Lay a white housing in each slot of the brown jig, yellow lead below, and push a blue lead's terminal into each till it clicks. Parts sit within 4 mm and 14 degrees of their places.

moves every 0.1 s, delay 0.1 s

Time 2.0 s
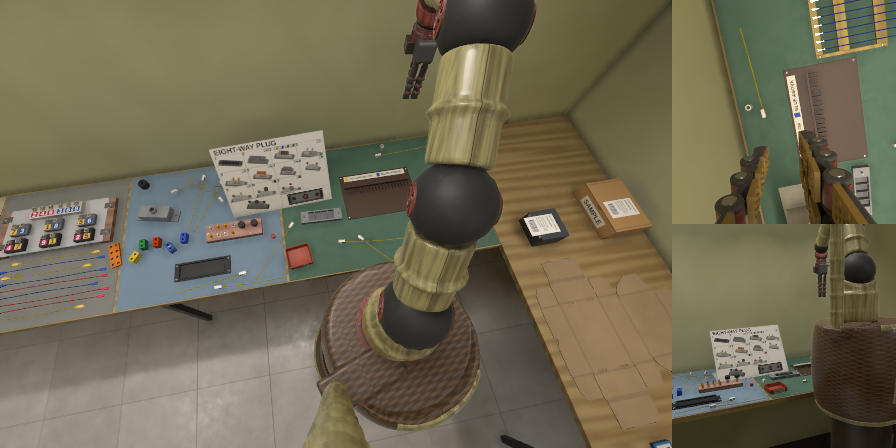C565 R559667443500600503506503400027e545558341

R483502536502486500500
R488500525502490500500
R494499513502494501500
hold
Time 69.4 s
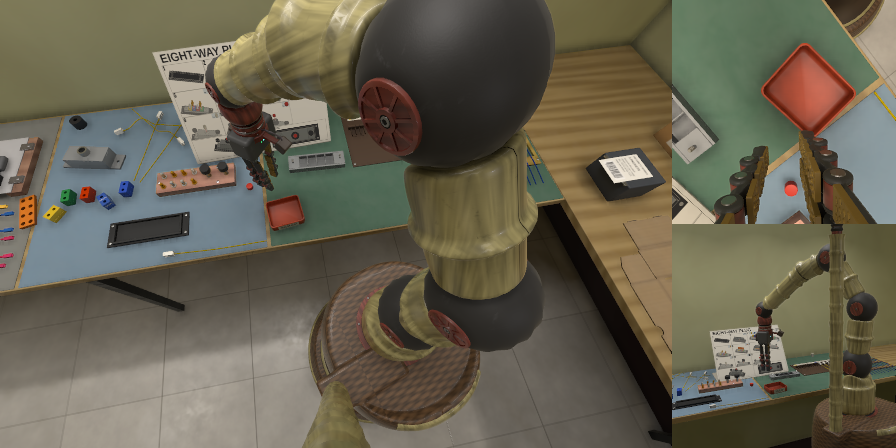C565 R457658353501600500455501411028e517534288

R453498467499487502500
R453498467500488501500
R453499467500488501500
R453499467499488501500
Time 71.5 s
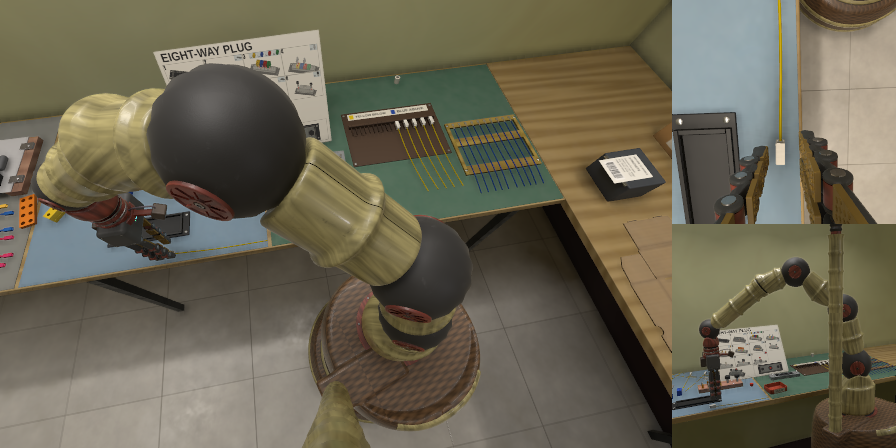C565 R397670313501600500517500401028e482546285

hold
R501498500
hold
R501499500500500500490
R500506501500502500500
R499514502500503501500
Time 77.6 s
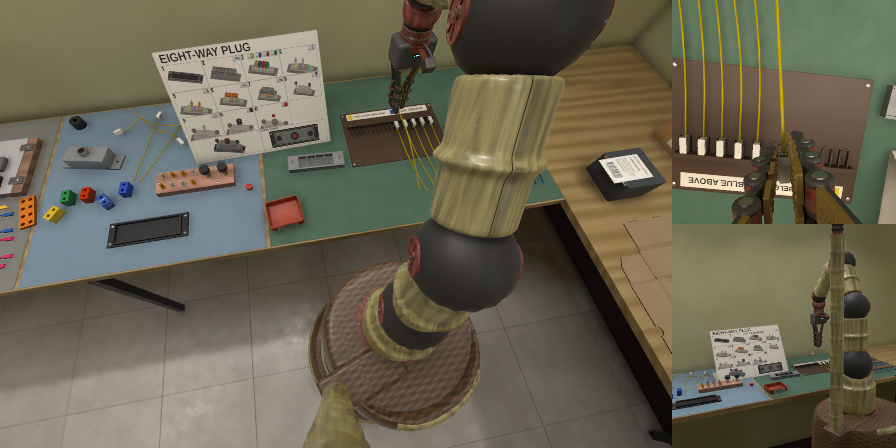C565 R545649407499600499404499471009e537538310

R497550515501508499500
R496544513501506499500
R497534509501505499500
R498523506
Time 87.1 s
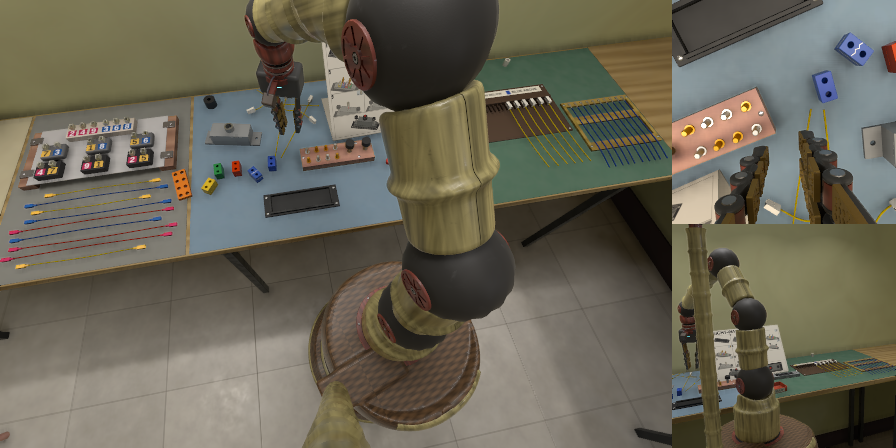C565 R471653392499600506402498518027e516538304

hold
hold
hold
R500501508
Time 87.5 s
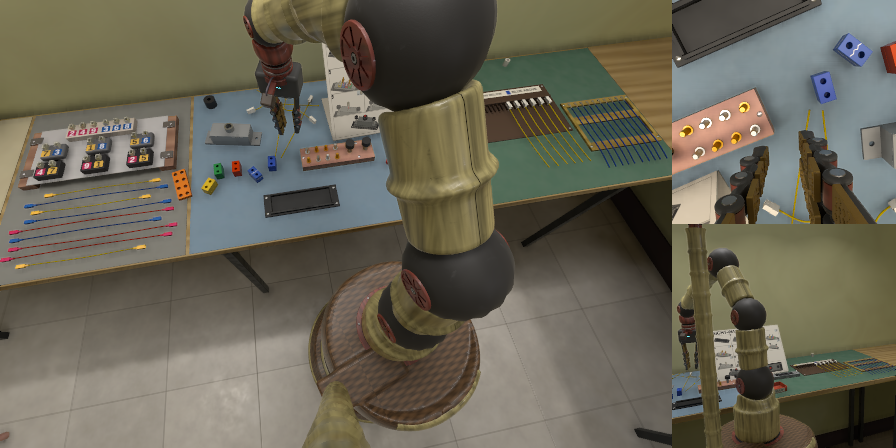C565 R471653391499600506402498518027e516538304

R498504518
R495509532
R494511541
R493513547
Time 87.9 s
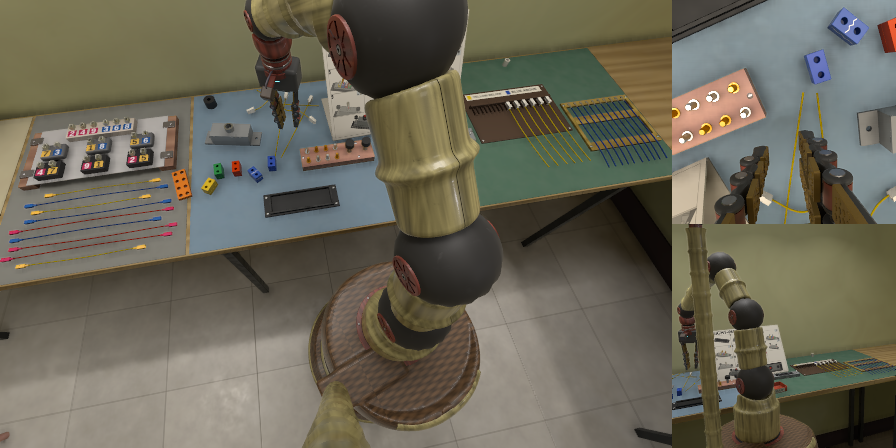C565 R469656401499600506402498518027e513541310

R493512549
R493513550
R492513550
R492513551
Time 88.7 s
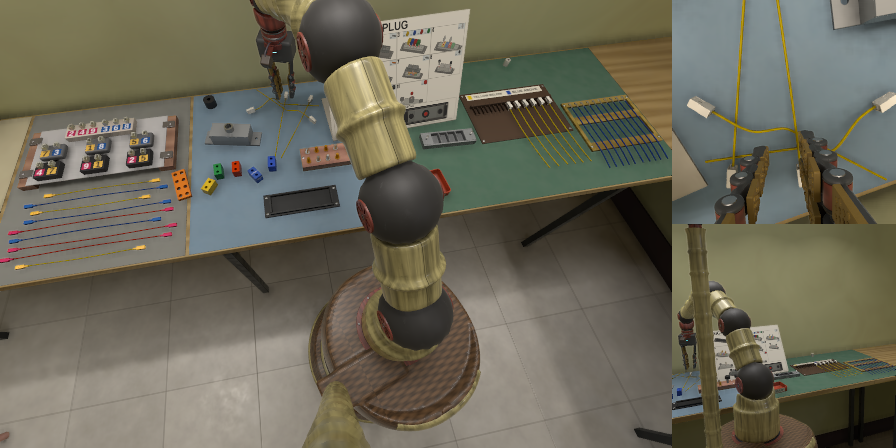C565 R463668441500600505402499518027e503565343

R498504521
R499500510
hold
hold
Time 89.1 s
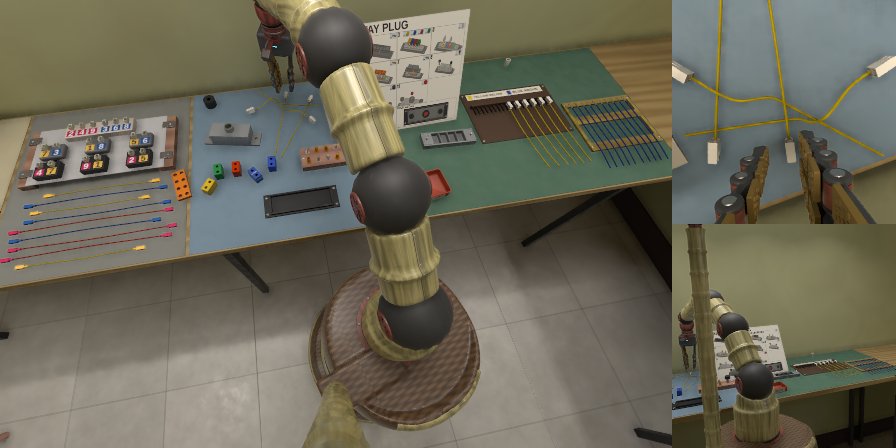C565 R462670449499600506402498518027e501574350

hold
hold
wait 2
R500498499
hold
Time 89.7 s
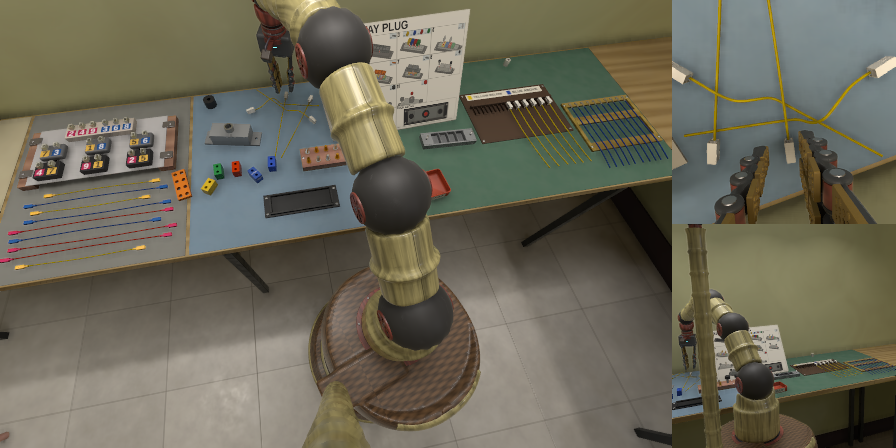C565 R462670449499600506402498518027e501574350

hold
hold
R500503500501497500490
R498509501501495500500
R497513502501494500500
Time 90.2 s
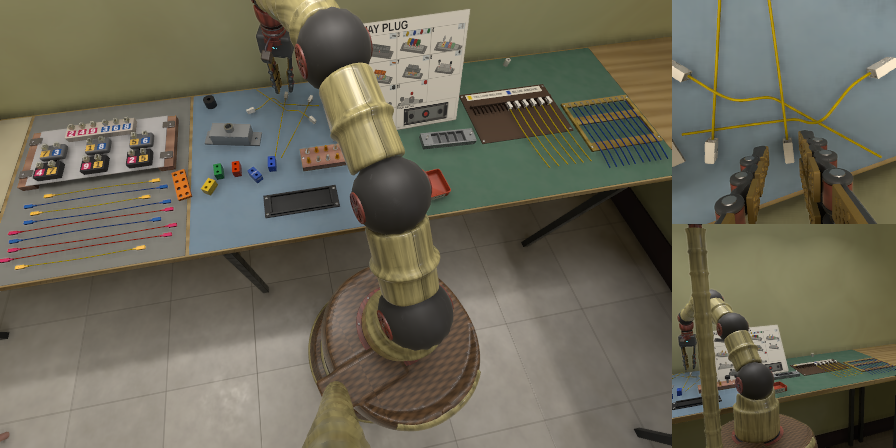C565 R461671449499600507401498515027e501574350

R497512502501495500500
R499510501
R500509500
R501509500500499500500
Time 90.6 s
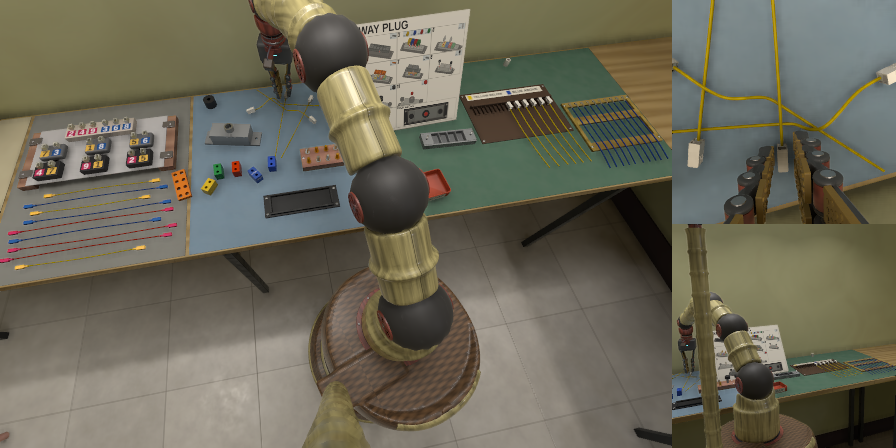C565 R460677450499600508400498510017e500577351

R501508500
R501504500
hold
hold
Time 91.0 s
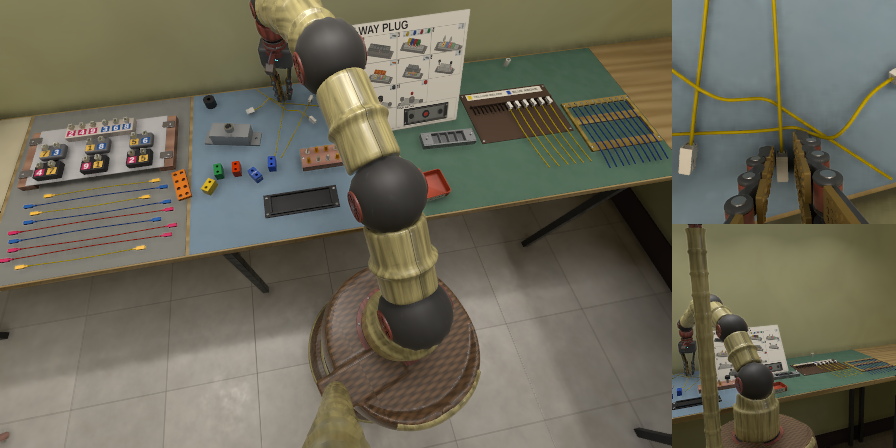C565 R460680451499600507400498509017e499579352

R501498499500500500491
hold
hold
hold
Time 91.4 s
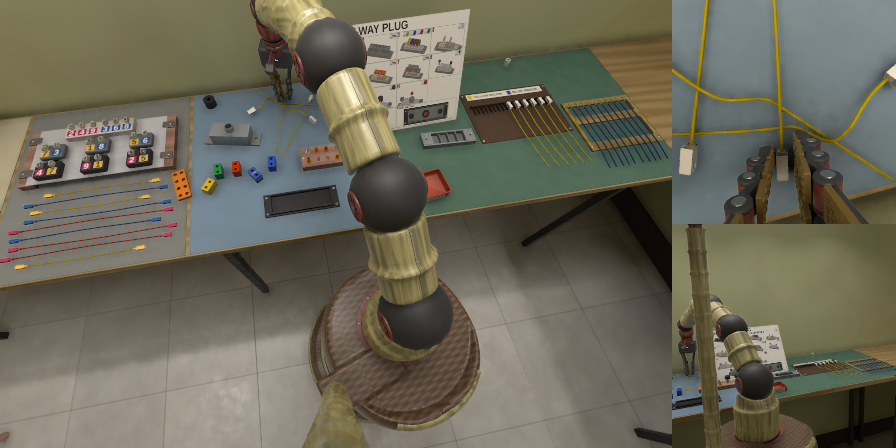C565 R460680451499600507400498509017e499579353

hold
hold
R501498499500500501497
hold
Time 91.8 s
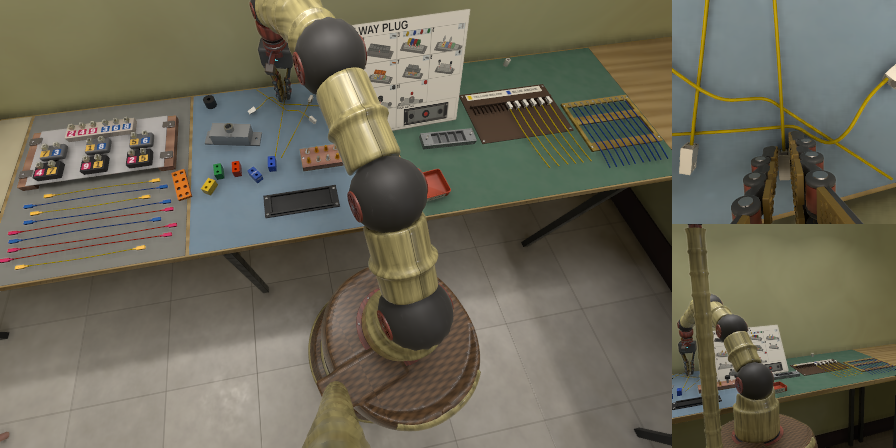C565 R460680451499600507400498509010e499579353

hold
hold
hold
hold
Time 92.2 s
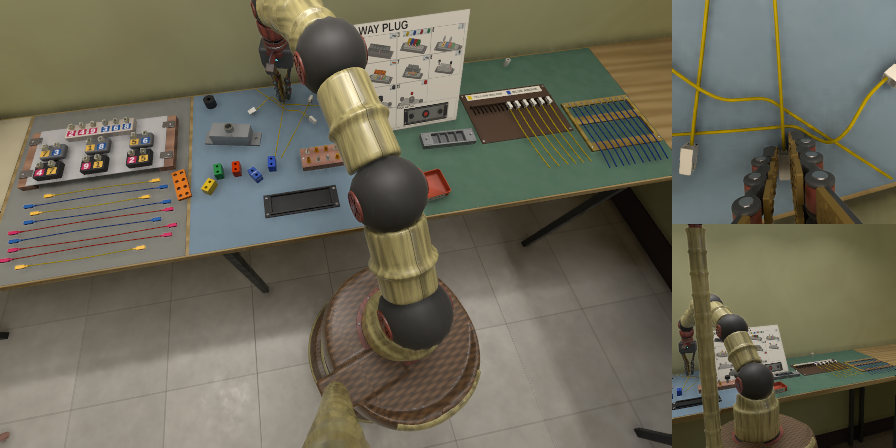C565 R460680451498600507400498509009e500579352

hold
hold
hold
hold
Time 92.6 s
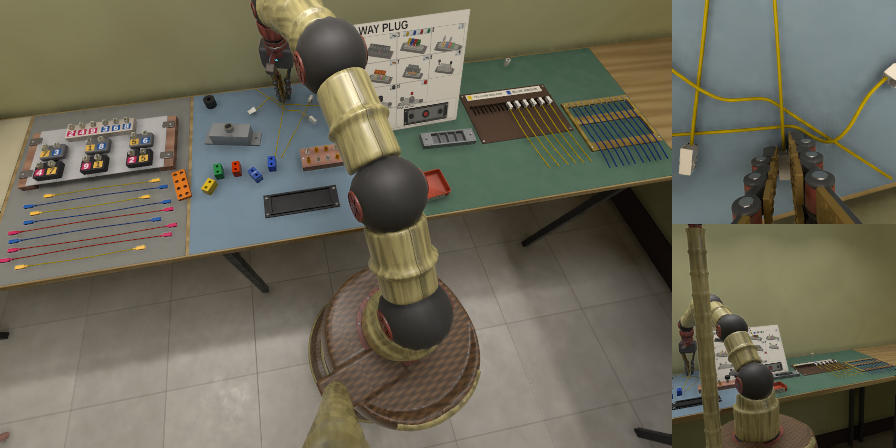C565 R460680451498600507400498509009e500579352

hold
hold
R500488499
R500477498
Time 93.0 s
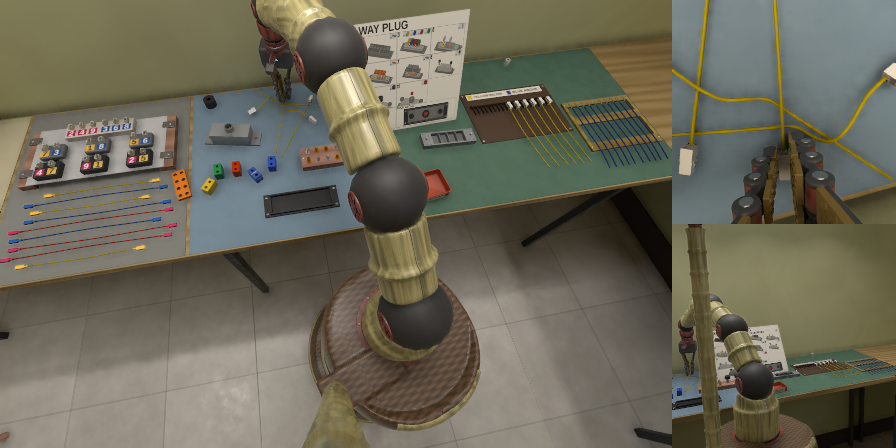C565 R460680451498600507400498509009e500579352

R500461497
R501452495
R501445495
R501444494500499499500
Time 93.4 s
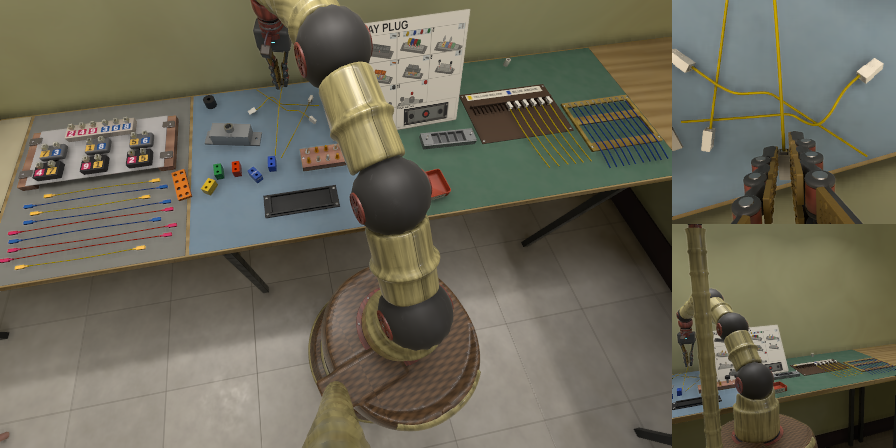C565 R460664450498600508400498509009e501573349

R501443493
R502444491499499500500
R509450481499499500500
R516459470499498500500
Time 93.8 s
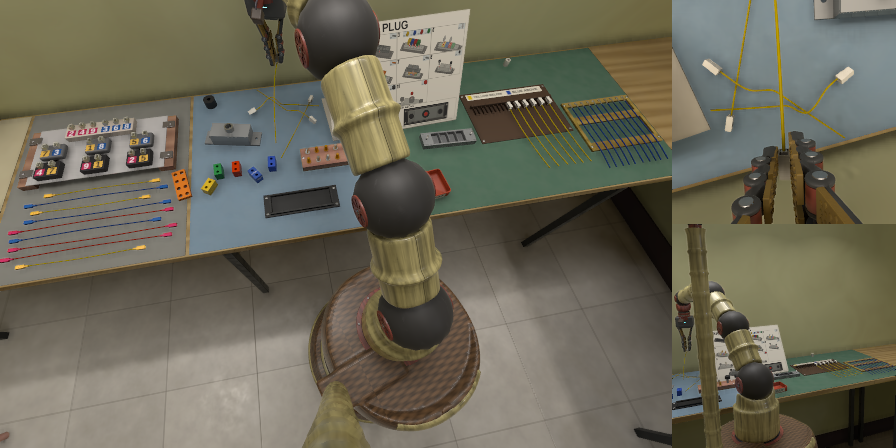C565 R461641446499600507400498508009e502566345

R522473458499497500500
R525486453499497500500
R528496451499498499500
R531499453499497499500
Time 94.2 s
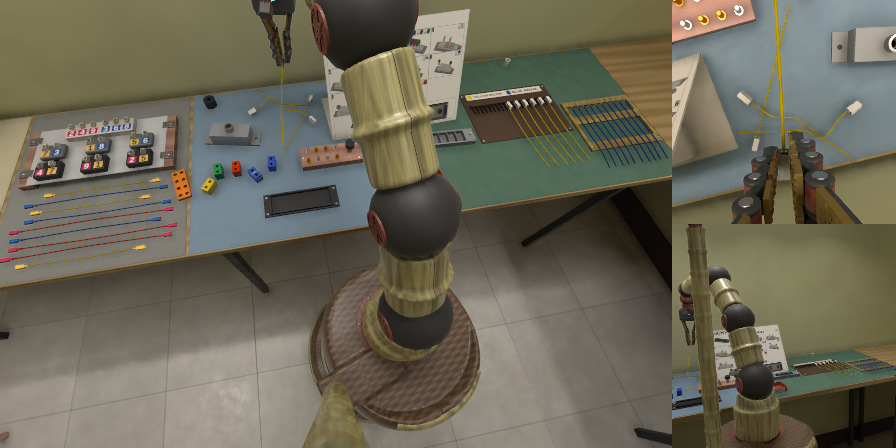C565 R469632430498600507400498504009e509550331

R537500459499497500500
R544500468498497500500
R552500482498497499500
R555501493498497499500
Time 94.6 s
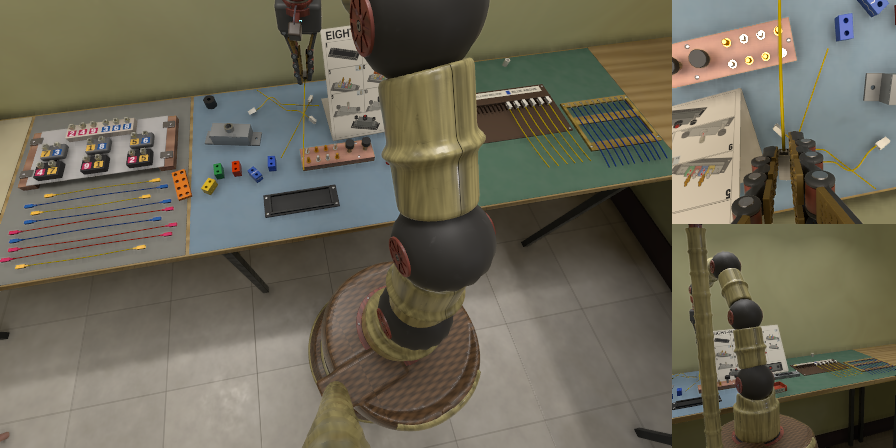C565 R485632414498600506400498500009e518540315

R557501501499497500500
R557500504499497500500
R557499505499497499500
R557500505
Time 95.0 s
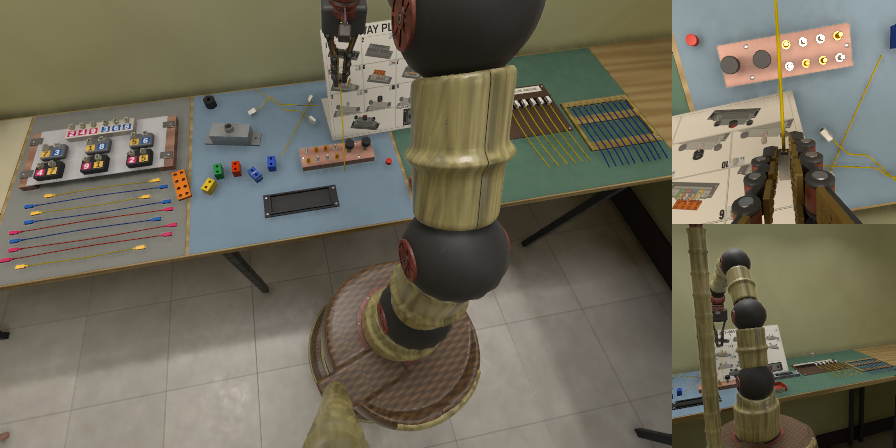C565 R508633414497600505400498495009e526537311

R557500505500497498500
R557500505500497499500
R556500504499497499500
R556501504499498499500
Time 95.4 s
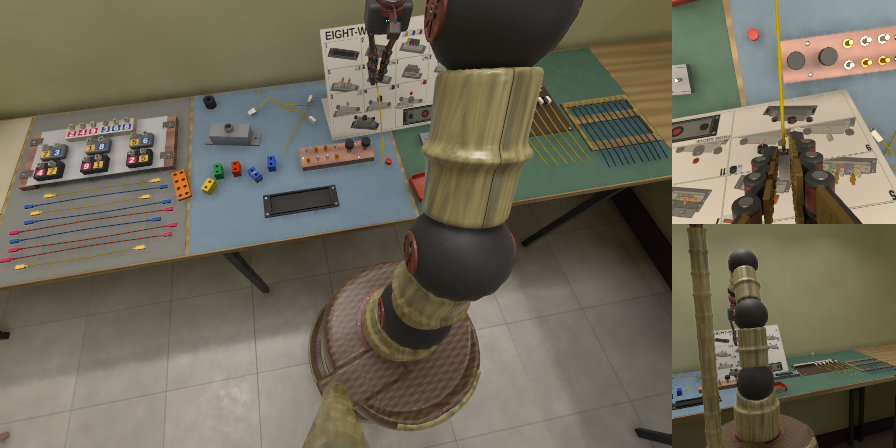C565 R531634416498600504400498491009e533537312

R555500505500497499500
R555500504500497499500
R556500504500497498500
R556500504500497498500
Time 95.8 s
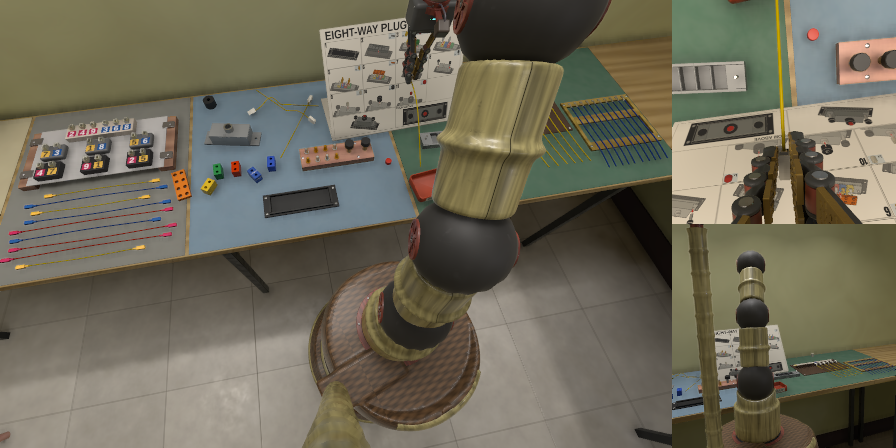C565 R554635418498600503401498487009e540539315

R555500505499498499500
R555500504499498499500
R555500504500497499500
R555500504500497498500
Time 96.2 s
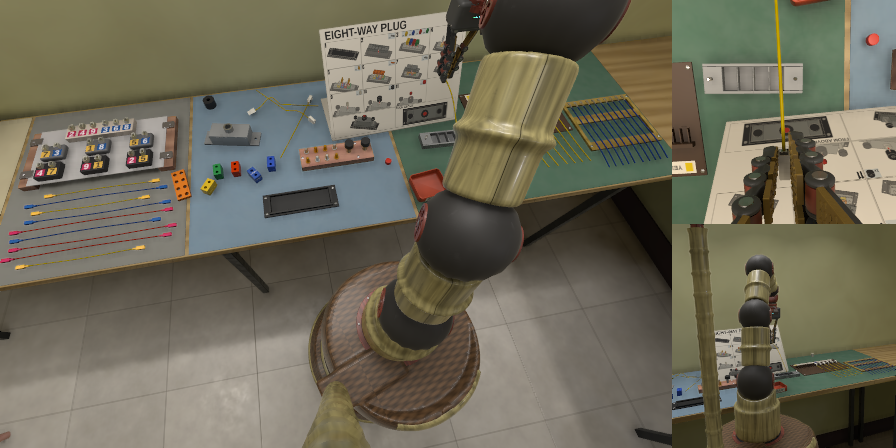C565 R577636420498600501401498483009e549542320

R555499504500497498500
R555500504500497499500
R556500504500497499500
R556501503500498499500
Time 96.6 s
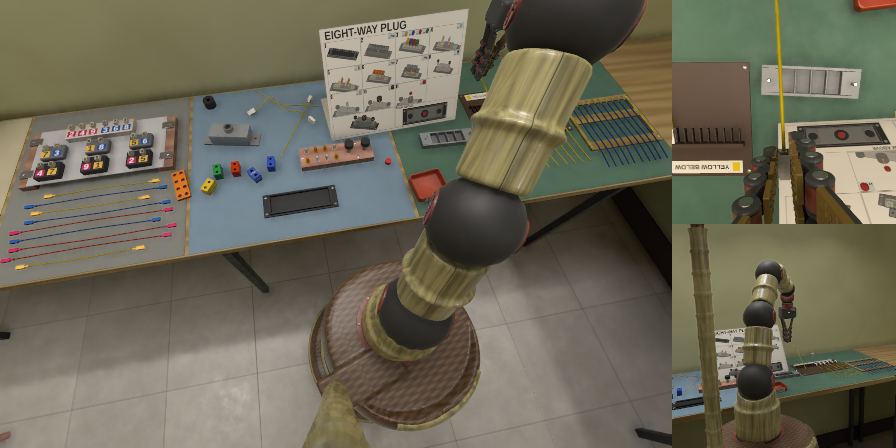C565 R601636421499600501402499479009e558547326

R555503504500498499500
R551508505500497499500
R539522509
R523537511500498499500
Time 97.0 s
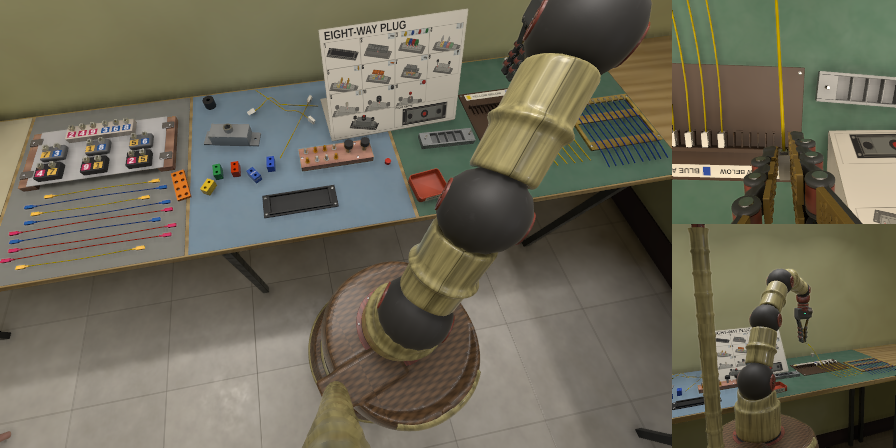C565 R622639424499600500403499475009e570555332

R508548513502501499500
R499550514504503499500
R495549513505505500500
R495545512505505501500
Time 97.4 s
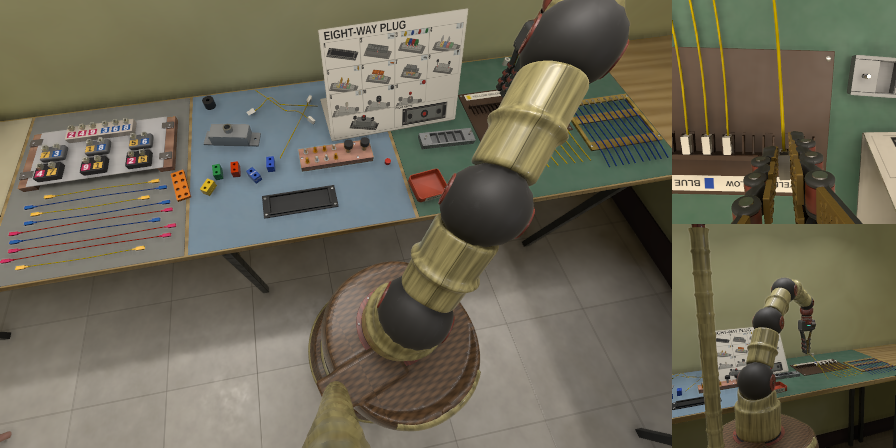C565 R626659429499600503403500477009e575564338

R496534509505505501500
R497523505
R497509502502502500500
hold
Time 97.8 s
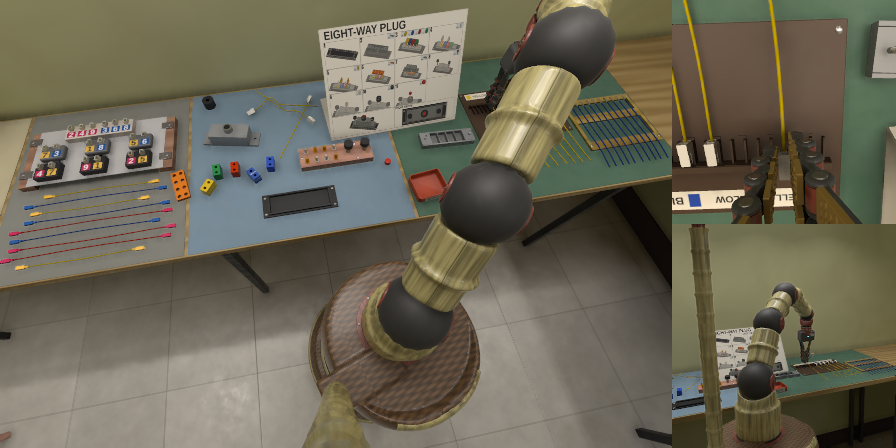C565 R626673433498600508402500482009e576569341

hold
R499498499
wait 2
R499498499
R498498499
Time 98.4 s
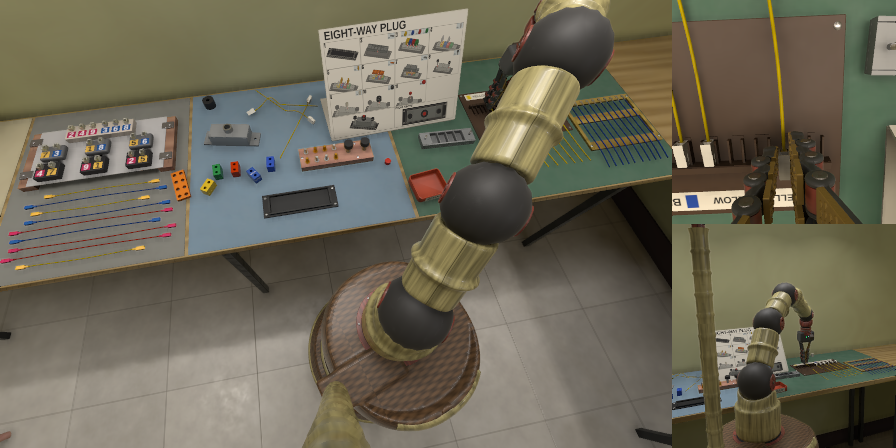C565 R625673433498600508401500483009e576570342

hold
hold
hold
R506500499501500499500
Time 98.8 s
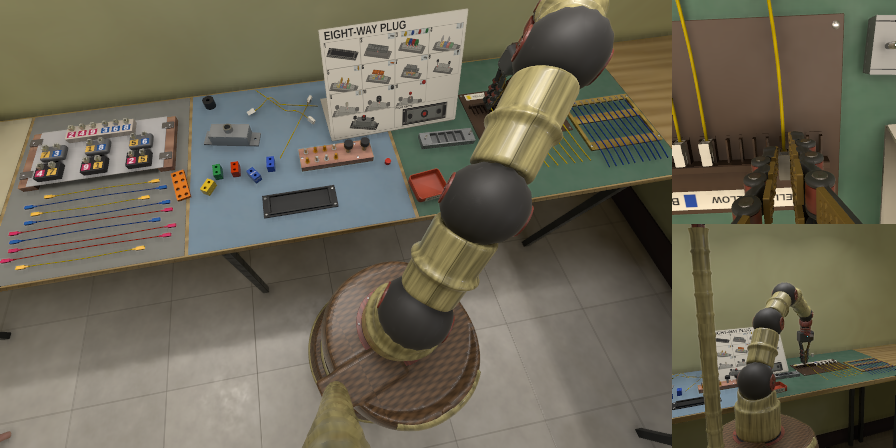C565 R625673433498600508401500483009e576570342

R511503499
R514506499500500499500
R512506499500500499500
R508506499
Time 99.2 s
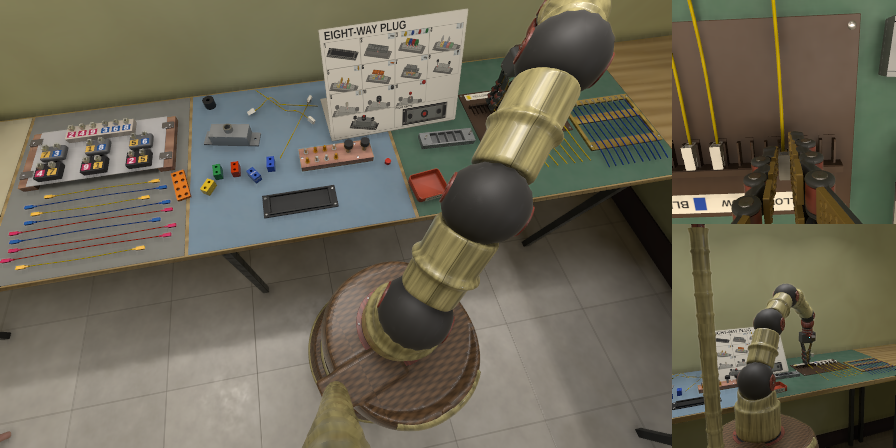C565 R629675433499600509401501483009e578571342

R503505499501500499500
R500506499
R499505499
R500503499
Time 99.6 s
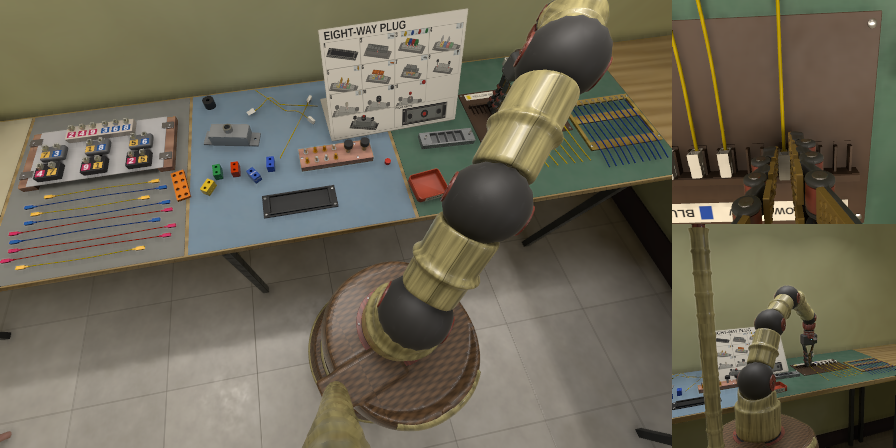C565 R631678434500600509401502483009e579573343

hold
hold
R500499499500500500506
hold
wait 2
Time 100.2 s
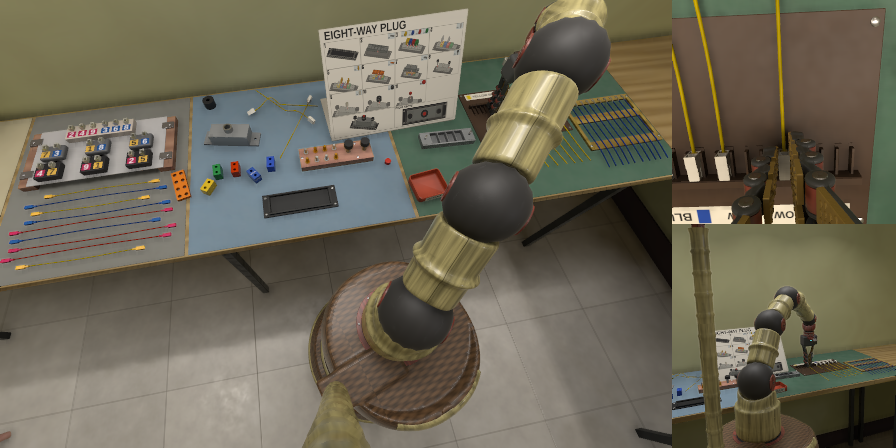C565 R631679434500600509401502483009e579574343

hold
hold
hold
hold
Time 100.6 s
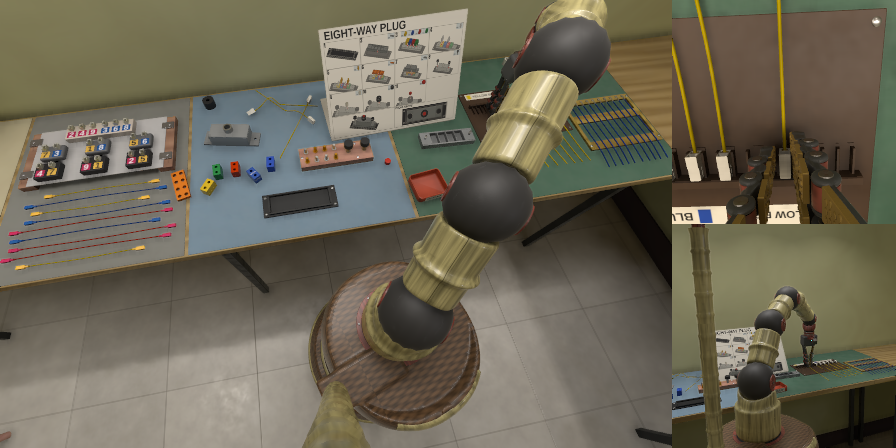C565 R631679434500600509401502483015e579574343

hold
hold
R499494498500499500500
R499484498500498500500
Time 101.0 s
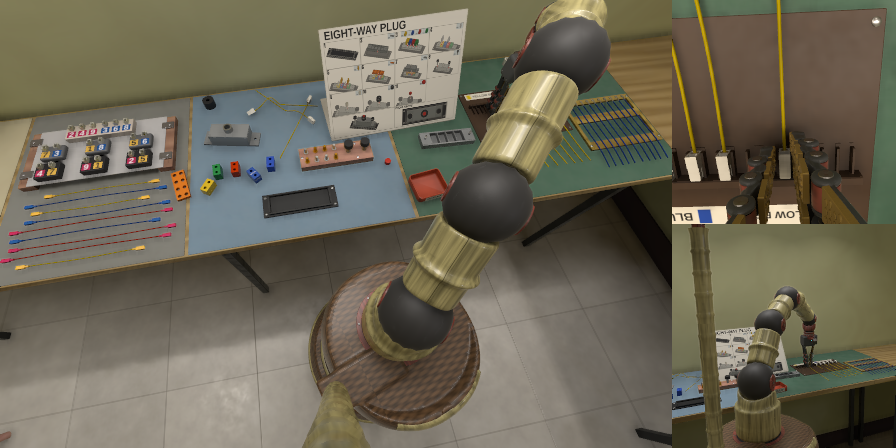C565 R631679434500600509401502483015e579574343

R498470498500496499512
R497456498500494499500
R489452492500492500500
R478456485500489500500
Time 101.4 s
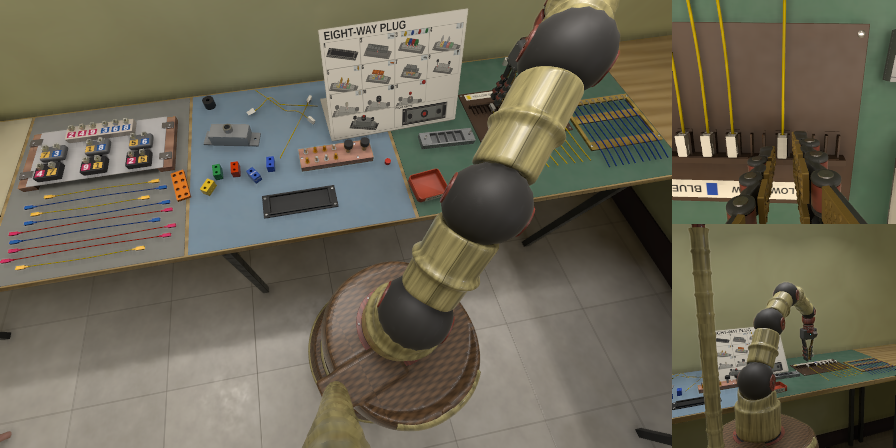C565 R630666433501600509403503476016e578569341

R465470477499487500500
R455485474499485500500
R450495476499485500500
R448499480499485500500
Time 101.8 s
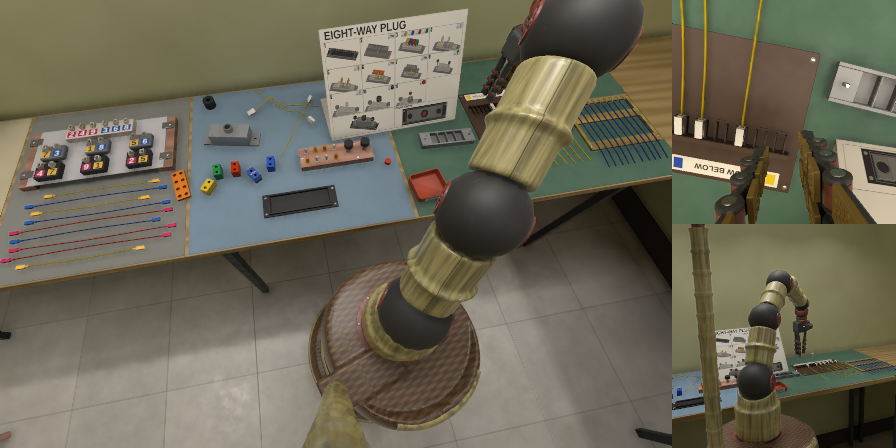C565 R615656425499600509409503458027e569557332

R446498484499486500500
R444499486498486500500
R444498488499486500500
R444498488499485500500
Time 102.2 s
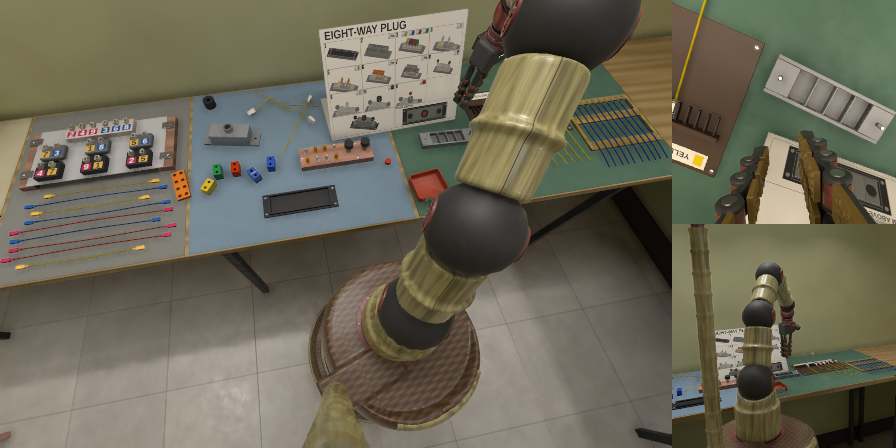C565 R593657419499600507420503440027e558549325

R445498488499485501500
R445498488499486501500
R445498489499486500500
R444498489499485500500
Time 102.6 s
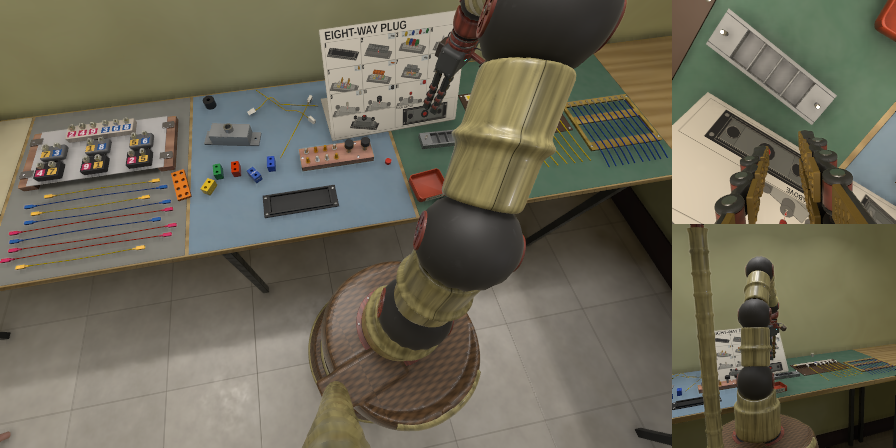C565 R570657415498600506434503425027e548544319

R444499489499485500500
R444499489500486501500
R445498489500486501500
R445498488499486500500
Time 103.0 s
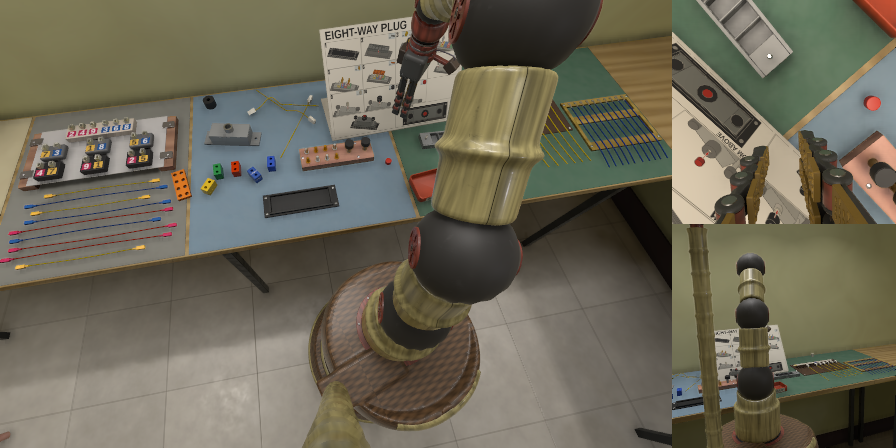C565 R547657411498600504451503413027e540541315

R444498488499486500500
R444498488499486500500
R445498489499485501500
R445498489500485501500
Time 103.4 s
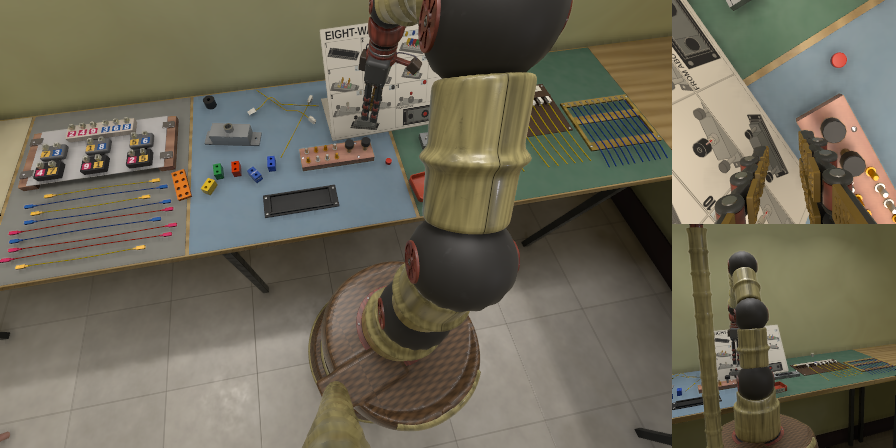C565 R524656407498600503470502405027e532540312

R444498489500486501500
R444498488499486500500
R445498490499486500500
R445499492500486500500
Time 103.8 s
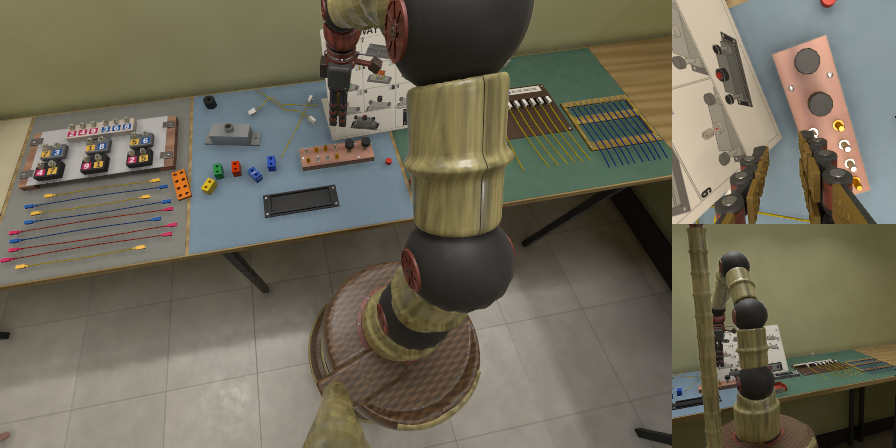C565 R501656403499600501491501400027e525540311

R445499498500485501500
R445499506499485501500
R448498517499487500500
R451499525500488500500
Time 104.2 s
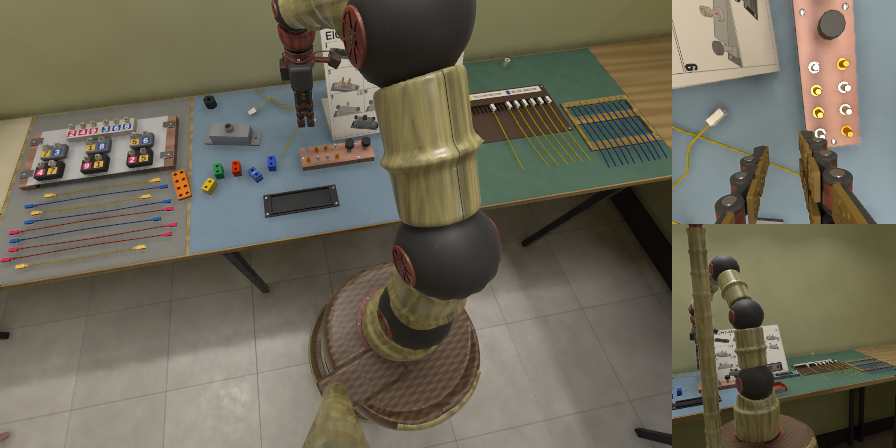C565 R478656404499600500511500401027e516542315

R455499531500488501500
R457499533500488501500
R457498534501488501500
R457499534501488500500
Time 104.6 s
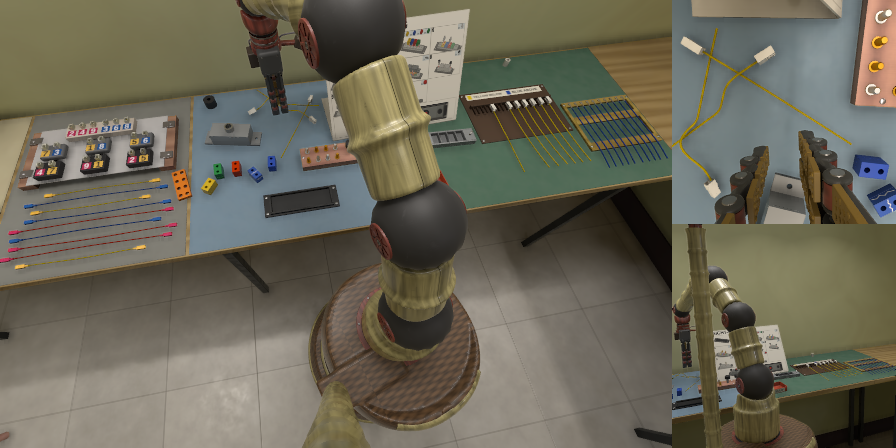C565 R459656417500600499528499404027e506551327

R458500534501488500500
R458504534501489501500
R463512530501490501500
R471524523501492500500
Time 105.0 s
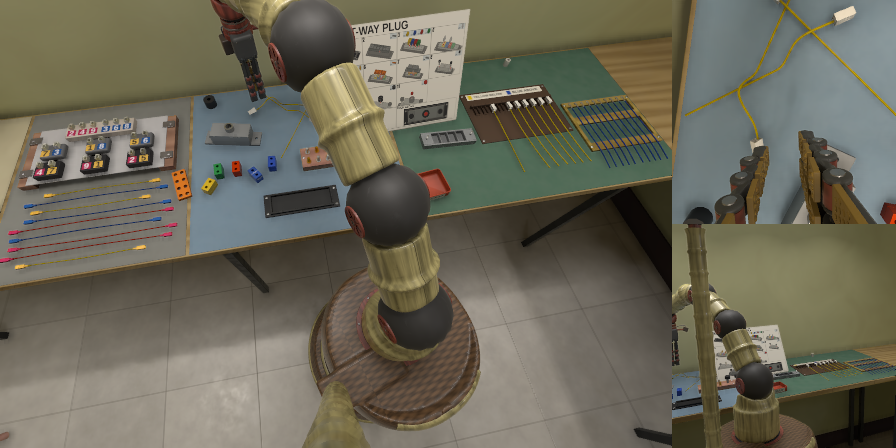C565 R442658431500600500544499410027e494566340

R483530515501495500500
R493526507
R500514502
R502504499
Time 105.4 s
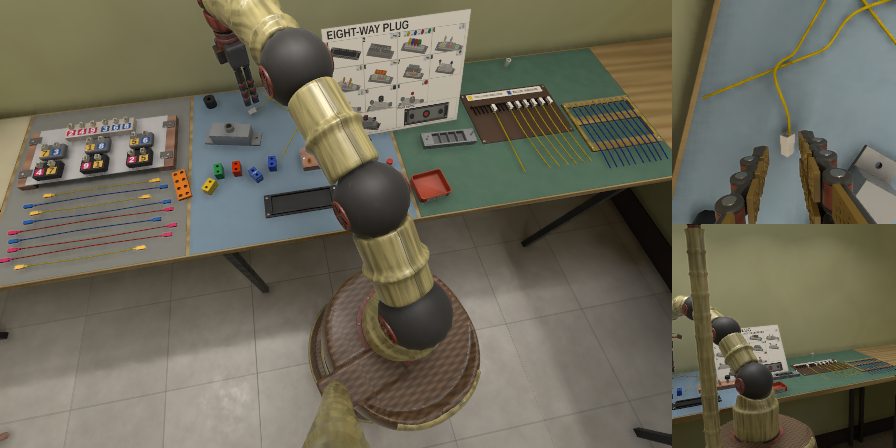C565 R435669436501600500550499413027e487579347

hold
hold
hold
hold
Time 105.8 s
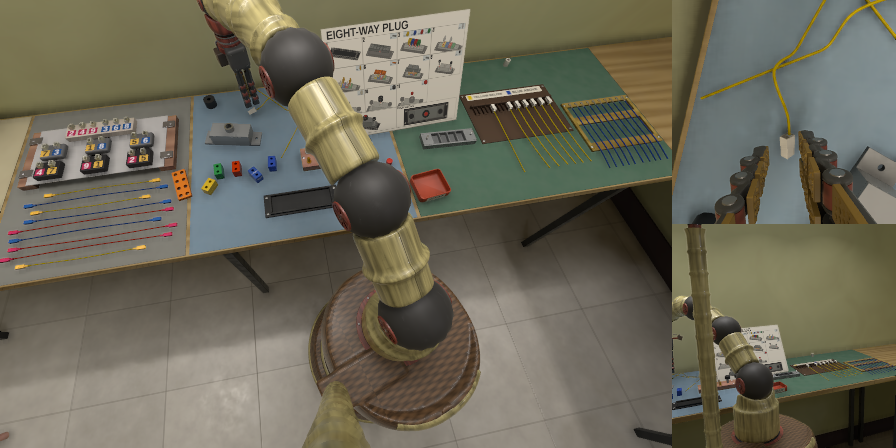C565 R435670437501600500550500413027e487579347

hold
R503498500
hold
hold
R502498499
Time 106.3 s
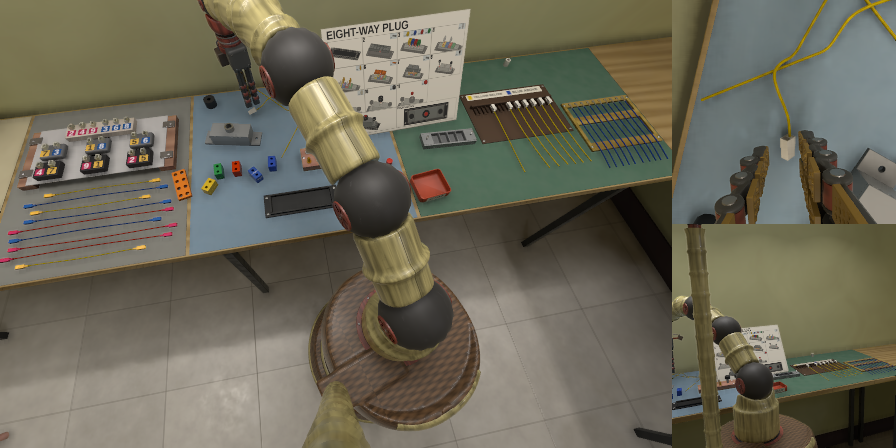C565 R435670437501600500549500413027e487579347

hold
R502499499500500501497
R503504499500501501500
R505510499500502500500
R505514499500503500500
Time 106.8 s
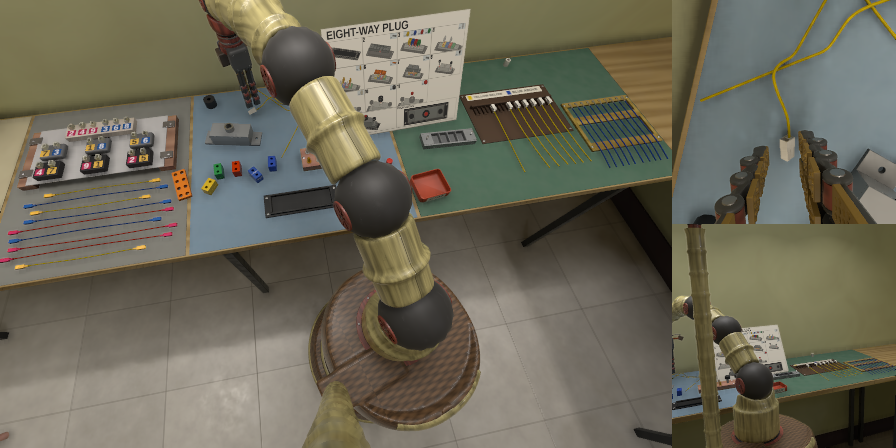C565 R436671437500600500549500413027e488579347

R504514499
R503511499500501500500
R502509499
R502509499
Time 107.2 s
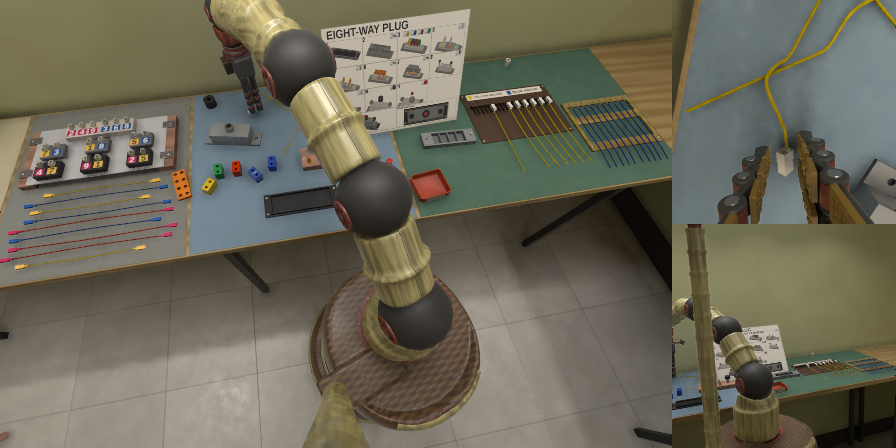C565 R437677437500600500547500412024e488580348

R501508499
R502504499
hold
hold
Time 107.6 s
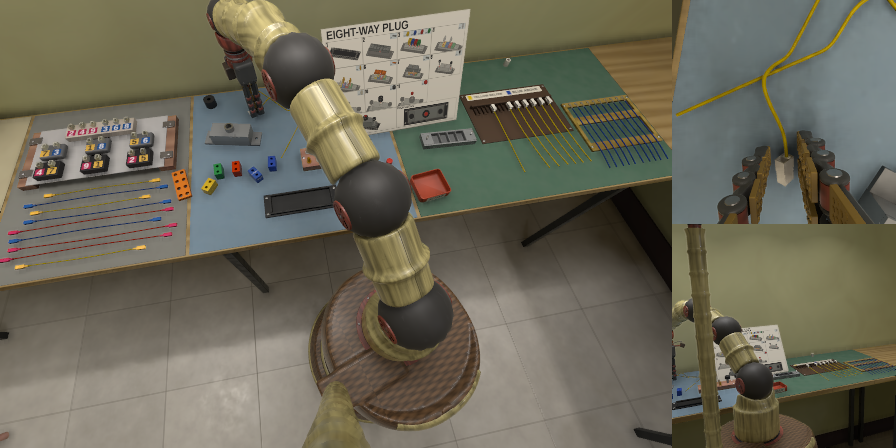C565 R437681436500600500547500411024e487582349

R501498500500500500488
hold
hold
hold
